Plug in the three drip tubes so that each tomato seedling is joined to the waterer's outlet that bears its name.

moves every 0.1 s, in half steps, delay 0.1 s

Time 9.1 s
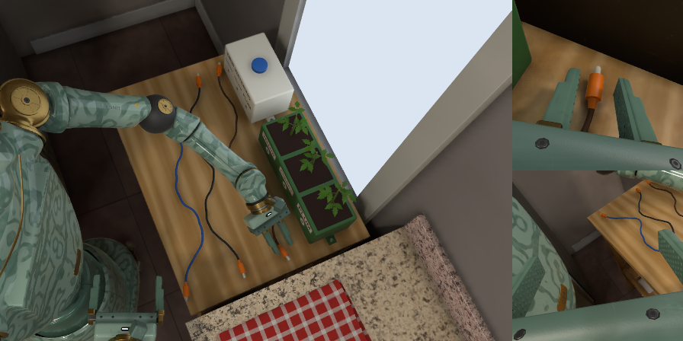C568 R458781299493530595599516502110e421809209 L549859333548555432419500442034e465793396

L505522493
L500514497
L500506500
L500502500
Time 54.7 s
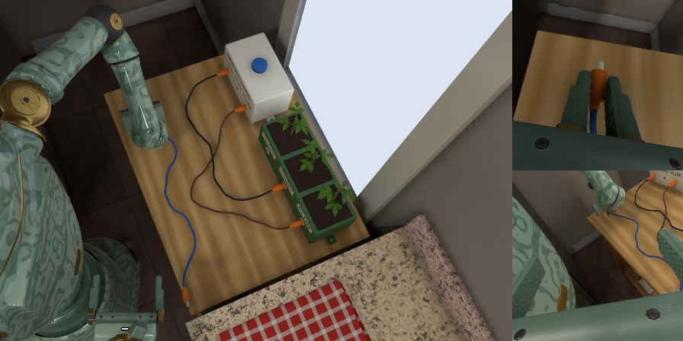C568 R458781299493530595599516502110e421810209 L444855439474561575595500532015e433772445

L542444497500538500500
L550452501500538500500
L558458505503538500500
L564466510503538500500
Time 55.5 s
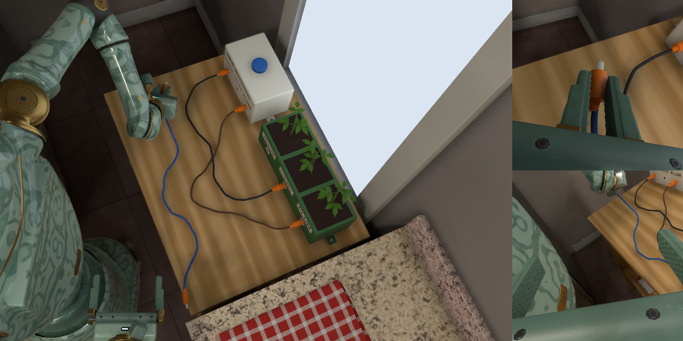C568 R458781299493530595599516502110e421810209 L467838441517560578598501478015e426765450

L571504515500540500500
L570512513500540500500
L567518513499538498500
L565522514499538498500
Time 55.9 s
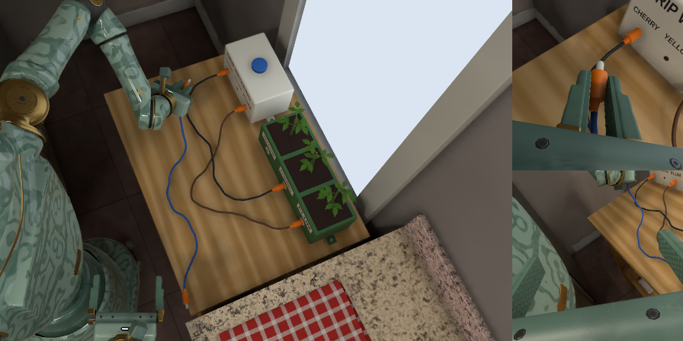C568 R458781299493530595599516502110e421810209 L482838444538560570588501452015e424763450

L562526514500538500500
L558532512500538500500
L557538511497540500500e510500497
L552542510497540500500
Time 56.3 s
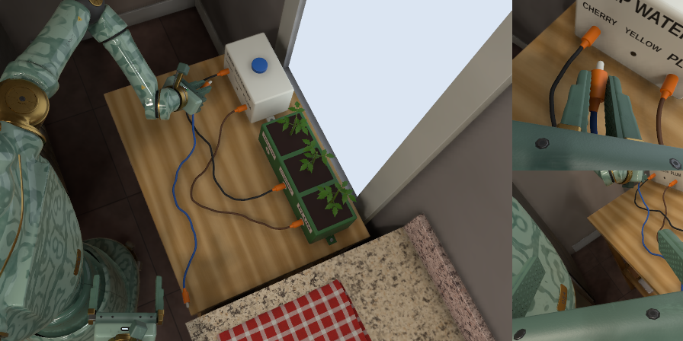C568 R458781299493530595599516502110e421810209 L495844446555560558572500431015e424763451

L546542509500538500500
L536540507500536500500
L529532505498532501500
L518524503498522501500
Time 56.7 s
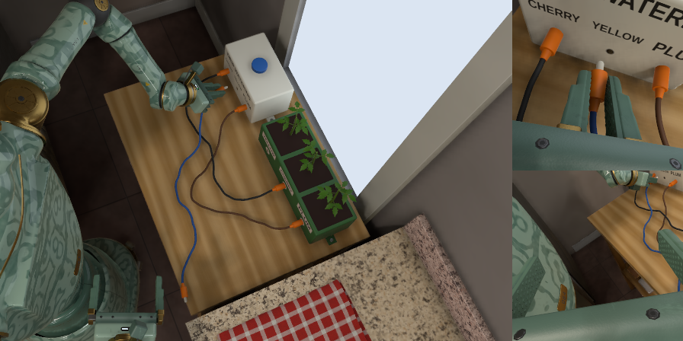C568 R458781299493530595599516502110e421810209 L505852448569559541551500414015e427764449

L510514502498512501500
L504506502
hold
hold
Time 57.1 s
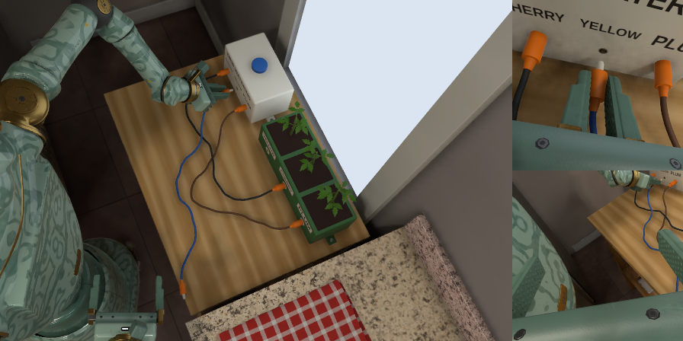C568 R458781299493530595599516502110e421810209 L508856449573560533541500409015e428765449

hold
L504498502502500499500
L508496504500500497500
L511498504
L512498506
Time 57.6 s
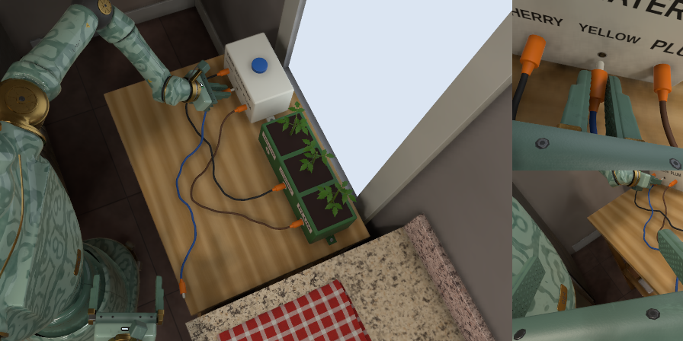C568 R458781299493530595599516502110e421810209 L509855450574559533541500409015e428765449

L512498506
L512498506
L512498506
L512498506
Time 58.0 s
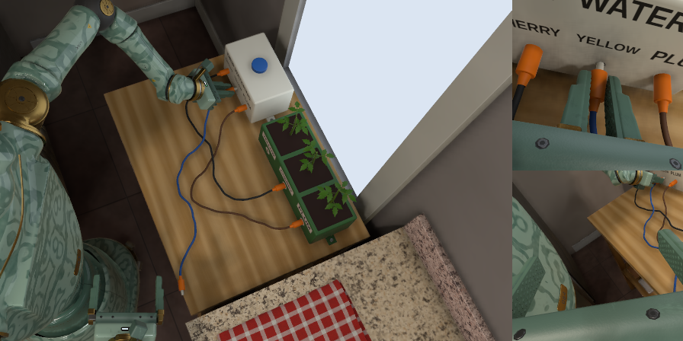C568 R458781299493530595599516502110e421810209 L512855451573560532541499409015e429766448

L515496506
L517496509503500498500
L516494507
L520494509502500496500
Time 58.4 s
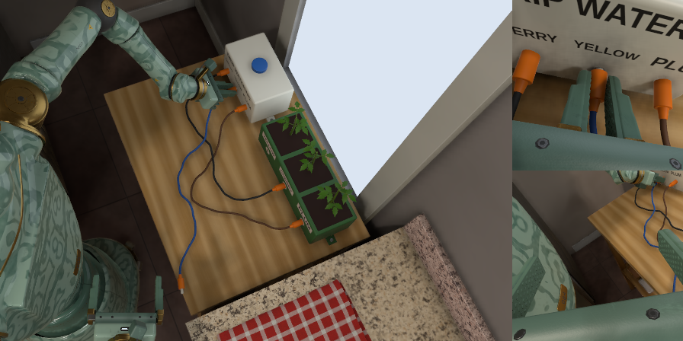C568 R458780299493530595599516502110e421810209 L513856451573560532541500409015e430766448

L524494511
L524494511502500493500
L526492513
L530492515
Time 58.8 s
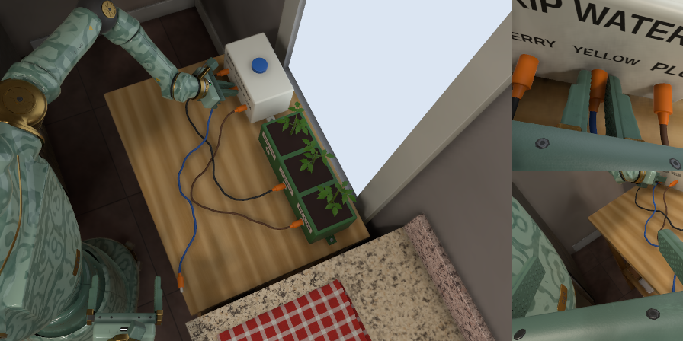C568 R457780299493530595599516502110e421810209 L514856452573560532541499409015e431766447

L531492516
L530492515
L517494509
L507494505503500495500
L500496500503500498500
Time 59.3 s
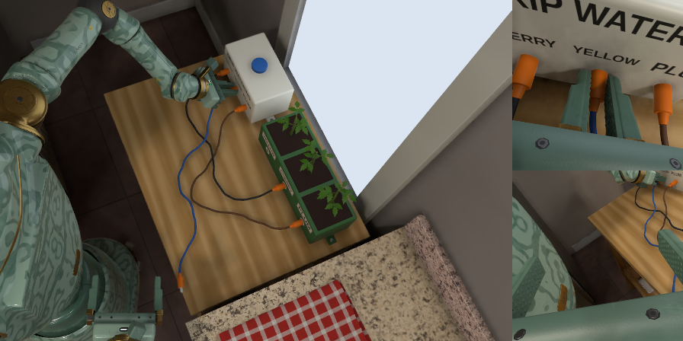C568 R458780299493530595599516502110e421810209 L514856452573560532541499409015e431766447

L495496497
L495496497
hold
hold
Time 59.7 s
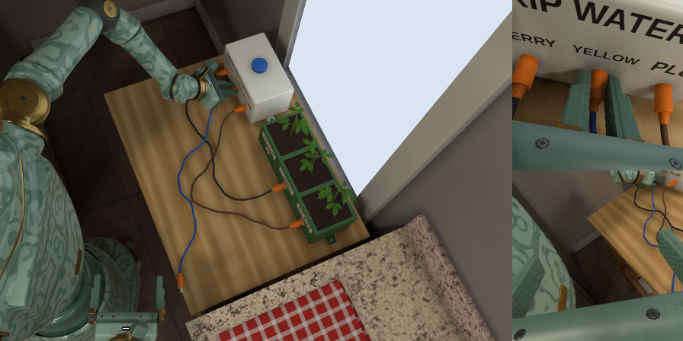C568 R458781300493530595599516502110e421810209 L514856452574559533541500409015e431766448

L497496497500500500512
L499494498
L495486497500502500500
L490480490500506500500
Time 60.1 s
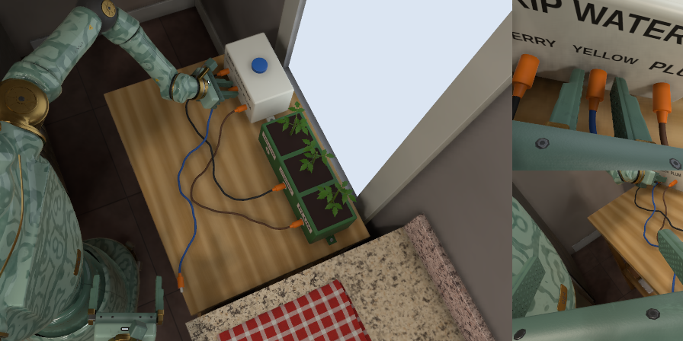C568 R458781299493530595599516502110e421810209 L514855451573559533541500409027e430766448

L482468468500516500500
L477462442500528500500
L475468418500534500500
L477480403500538500500
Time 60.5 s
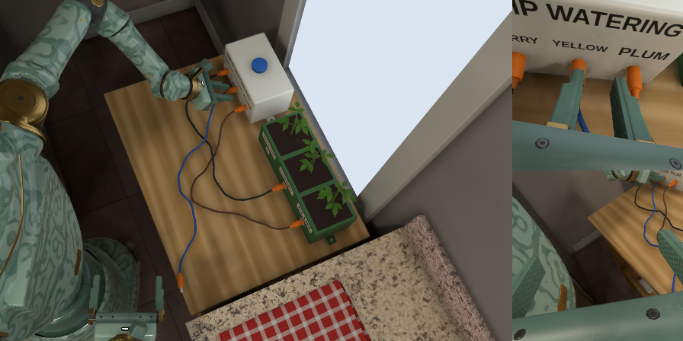C568 R458781299493530595599516502110e421810209 L510848443577559522527500404027e424762451

L478490395498540501500
L477494395498540501500
L478496392500540500500
L478498392500538500500e515502496
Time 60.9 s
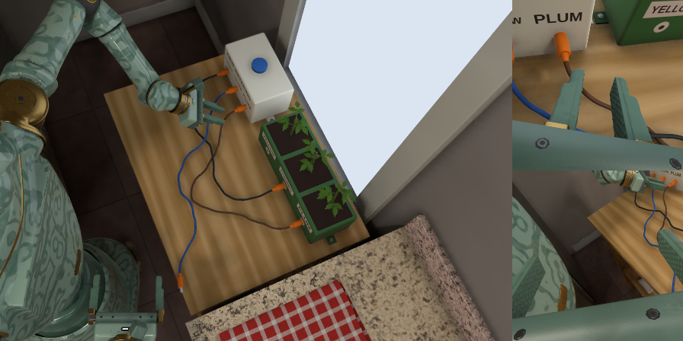C568 R458781299493530595599516502110e421810209 L505846421580560500500500400027e421761452

L477502391498540501500e521504494
L479502394497540500500e522506493
L477504395500538500500
L478504392500538500500
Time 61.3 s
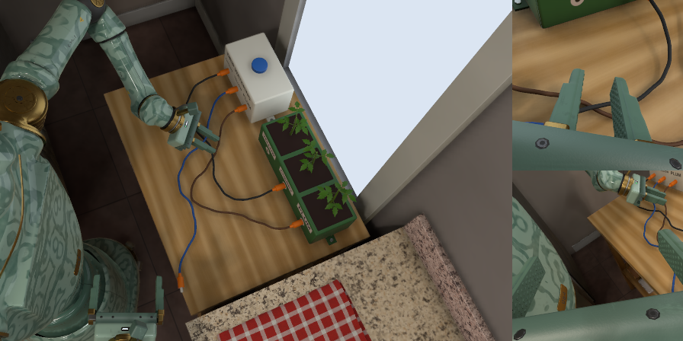C568 R458780299493530595599516502110e421810209 L501846399577560477472500404027e424762451

L478504392498540501500
L478504392498540501500
L476506393500540500500
L476506396500538500500
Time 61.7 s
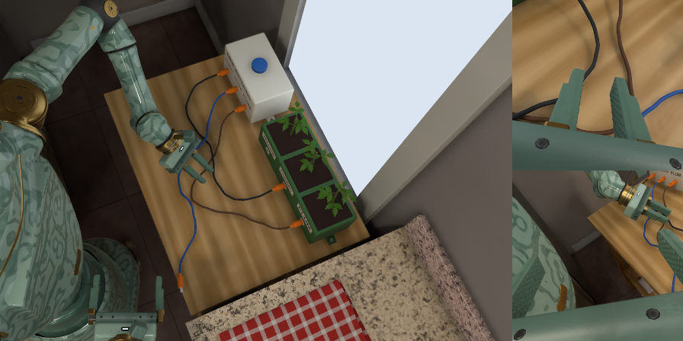C568 R458781299493530595599516502110e421809209 L496847376567560457446500416027e432765447

L476508396500538500500e559510468
L478508395498538501500
L477508398500540503500
L476508399501540502500
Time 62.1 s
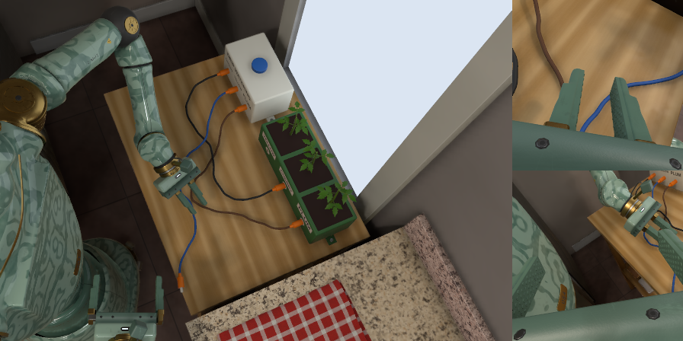C568 R458781299493530595599516502110e421810209 L491849354553560440425500434027e444768440

L476510399500538500500
L474512398500538500500
L476512399500538500500
L478512405500538500500
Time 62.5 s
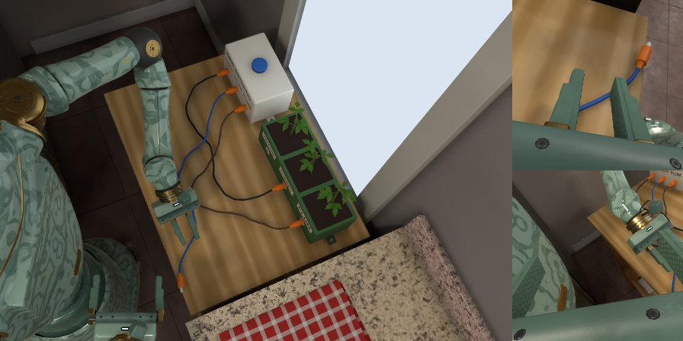C568 R458781299493530595599516502110e421810209 L486852333534560428410500457027e457771429

L482514420498536501500
L486516437501532502500
L490514459501522502500
L495510478500512500500
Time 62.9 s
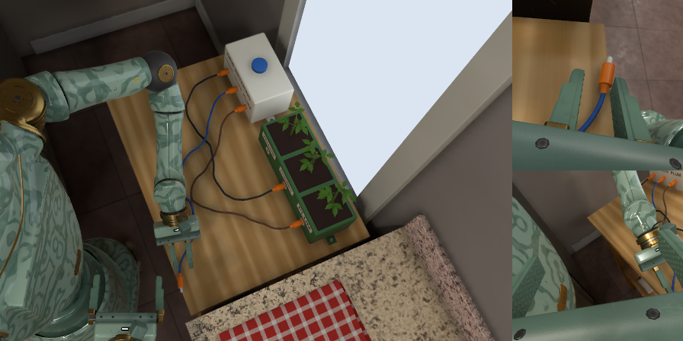C568 R458781299493530595599516502110e421810209 L482855317515561422402499481027e466774416

L498506491
hold
hold
hold
L498502497
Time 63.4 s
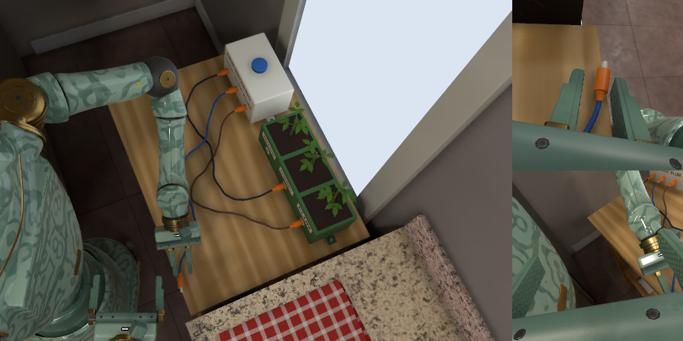C568 R458781299493530595599516502110e421810209 L482856315512560421401499484027e467776413

L496504495
L497508490
L500512484
L501518482
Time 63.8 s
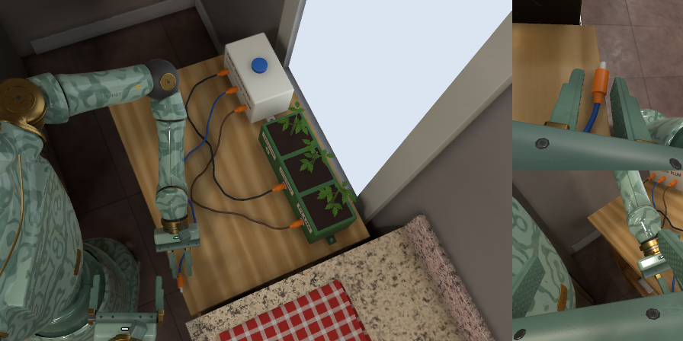C568 R458781299493530595599516502110e421810209 L482857314512560421401499484027e467777412

L502520483
L503522488
L505520493
L502514496
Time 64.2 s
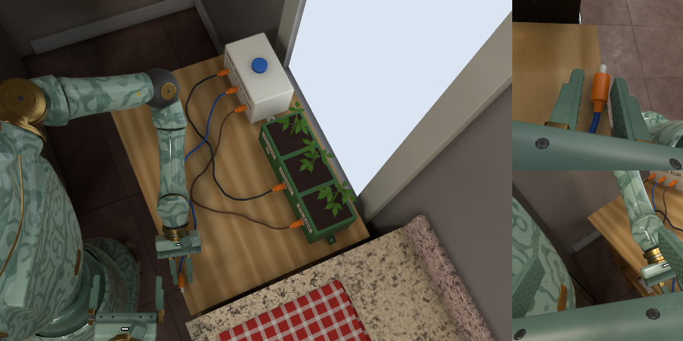C568 R458781299493530595599516502110e421810209 L482862310512560421401499484027e467781408

L502510499
hold
hold
hold
L500500500500500500473
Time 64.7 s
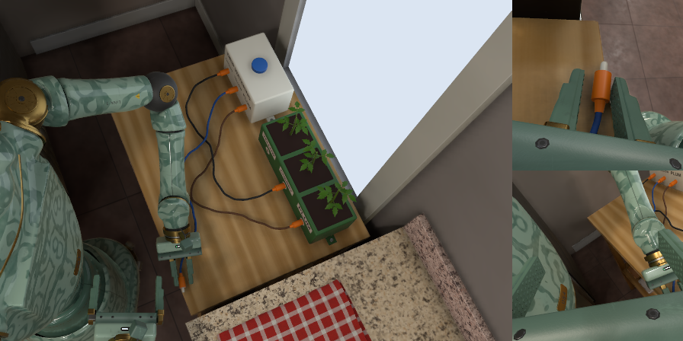C568 R458781299493530595599516502110e421810209 L483864310512560421401499484027e466784408

hold
hold
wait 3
L500490503500498500500
L499478506500494500500
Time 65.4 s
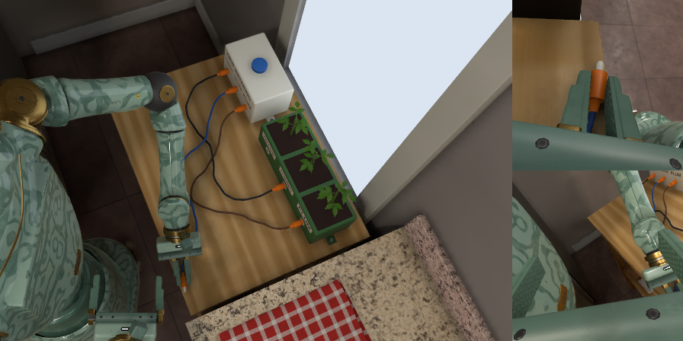C568 R458781299493530595599516502110e421810209 L483864310512560421401499484015e466784408

L503456513500484500500
L506440521500472500500
L509432534502466499500
L512432544502462499500
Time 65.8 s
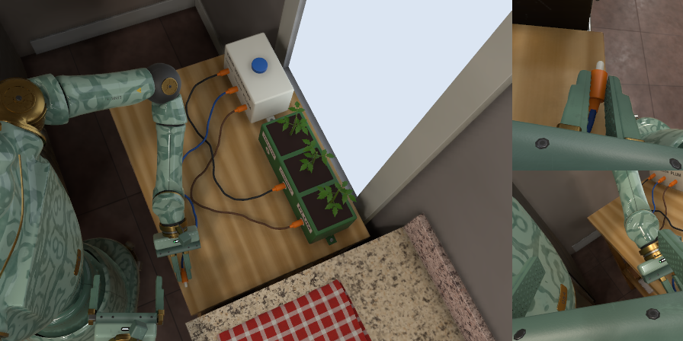C568 R458781299493530595599516502110e421810209 L483856313521560423404499473015e469776410

L518436555500462500500
L526444564500462500500
L529456572499462498500e460488562
L532464575499462498500e453498563
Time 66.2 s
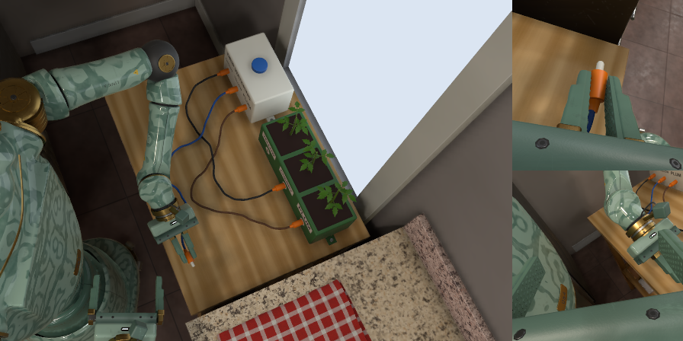C568 R458781299493530595599516502110e421810209 L487842324541561432415500448015e467765419

L532472579500462500500e448504560
L537478581500462500500e449504551
L535486582500460500500e455502543
L538490582500460500500
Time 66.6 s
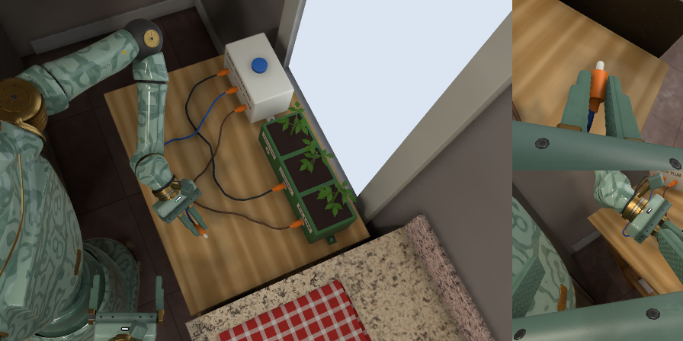C568 R458780299493530595599516502110e421809209 L494836340558561446432499426015e456765431

L539494584500462500500
L539498584502462499500
L539502584502462499500
L541508583502460499500
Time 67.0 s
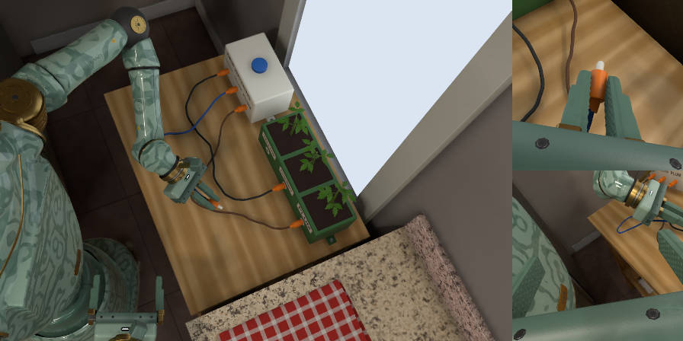C568 R458781299493530595599516502110e421810209 L502835358571561464456499410015e449765438

L541514580499460498500
L541518580500462500500
L540522578500462500500e502508496
L542526574502462499500e511508491
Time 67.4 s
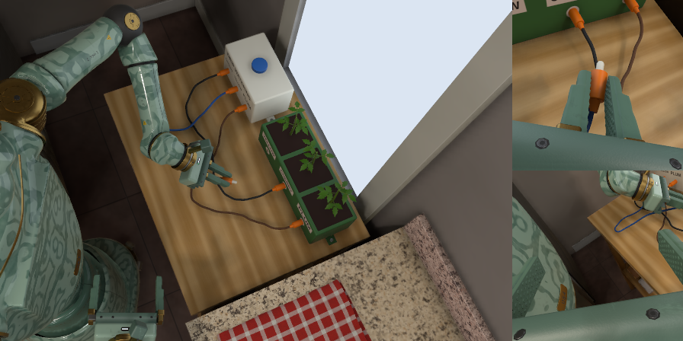C568 R458781299493530595599516502110e421810209 L511838375578560485482499402015e446766440

L542532569502462499500e517516483
L542538566500462500500
L542544559500460500500
L541546552500462500500
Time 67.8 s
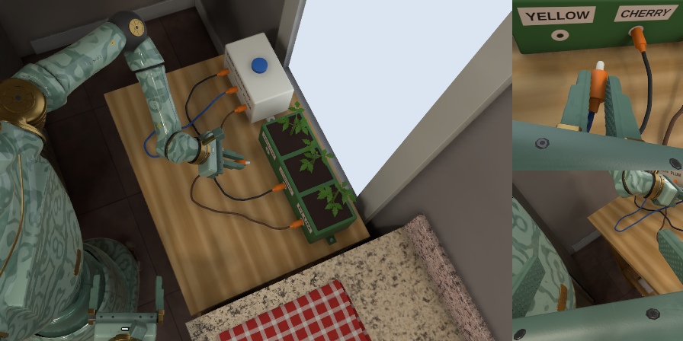C568 R458781299493530595599516502110e421810209 L520845390579560508510499401015e448769437

L538542538500464500500
L531534526500466500500
L520524515500478500500
L512514508500490500500
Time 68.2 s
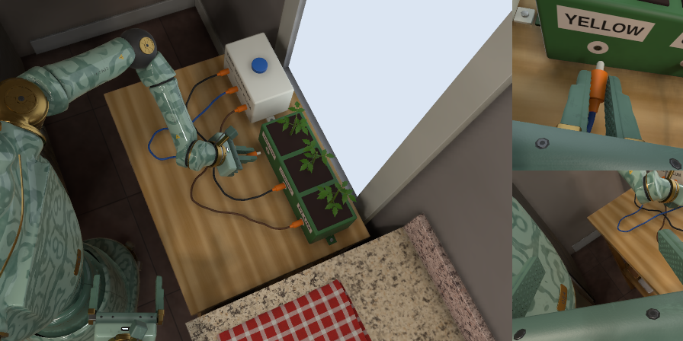C568 R458781299493530595599516502110e421810209 L529854399575560528536499407015e454776430

L505506503500496500500
hold
hold
hold
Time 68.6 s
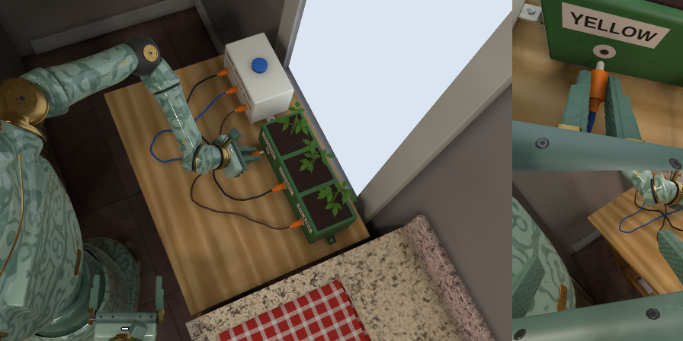C568 R458781299493530595599516502110e421809209 L530856400573560532541499409015e456778427

L504496499
L508496501502500499500
L511496501
L511498504
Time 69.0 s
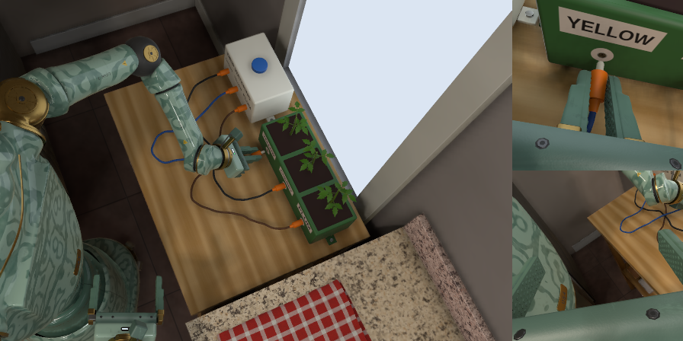C568 R458781299493530595599516502110e421810209 L531856400573560533541500409015e456778427

L512498506
L512498506
L512498503
L512496503
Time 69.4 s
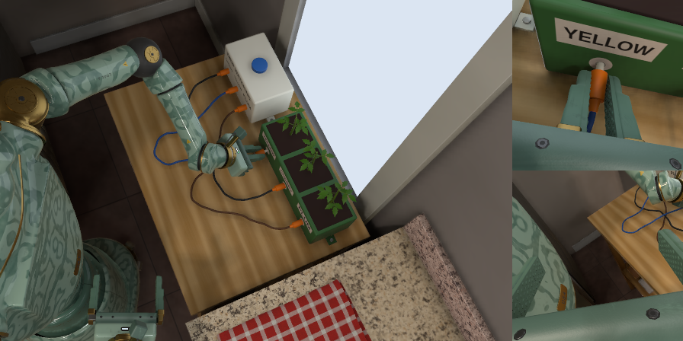C568 R458781299493530595599516502110e421810209 L534856401573560532541500409015e457777426

L515496506
L519494508
L519494508502500496500
L520494509
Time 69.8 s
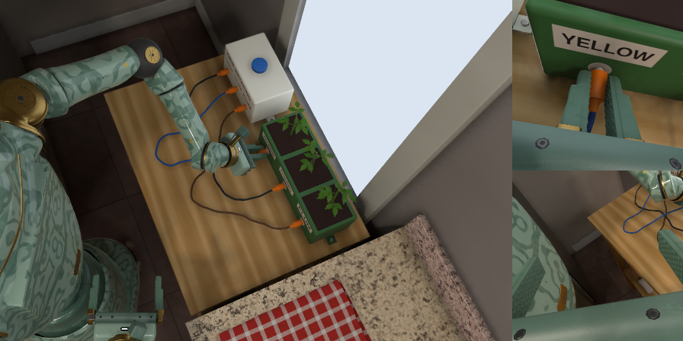C568 R458780299493530595599516502110e421810209 L535856402572561532541500409015e457777426

L524494511
L528492513502500493500
L527492512
L531492513
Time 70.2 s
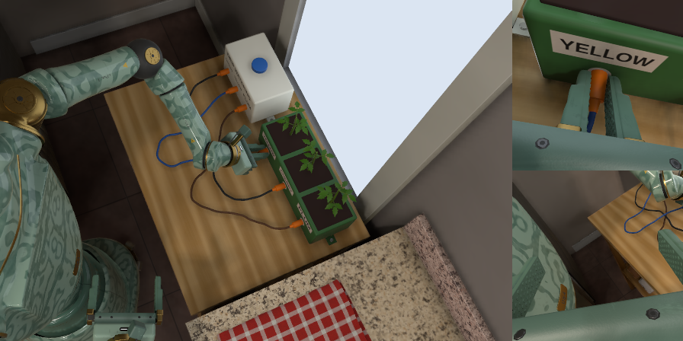C568 R457780299493530595599516502110e421810209 L536856402572561532541500409015e458777425

L532492515
L531492513
L520492509e505494496
L508494504502500496500
L500494500
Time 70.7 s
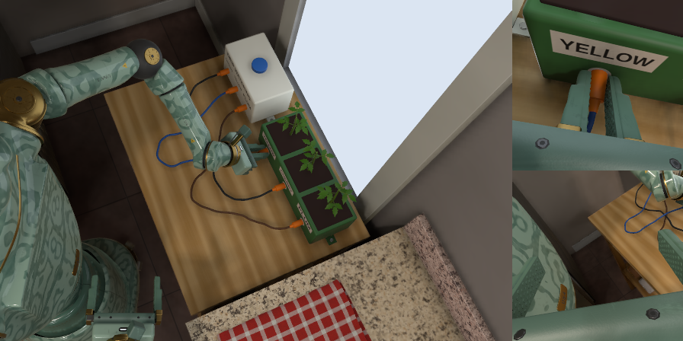C568 R457780299493530595599516502110e421809209 L536856402572561532541500409015e458777425

L495496497500500497500
hold
L495496497
hold
hold
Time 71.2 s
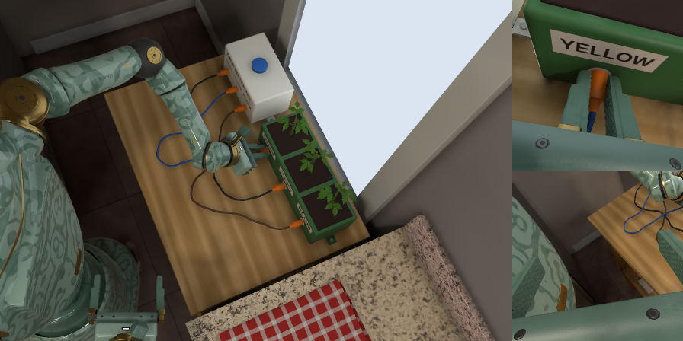C568 R458781300493530595599516502110e421809209 L536856402573560532541500409015e458777425

L497496497502500499525
L498494497
L494486499500500500500
L490474498
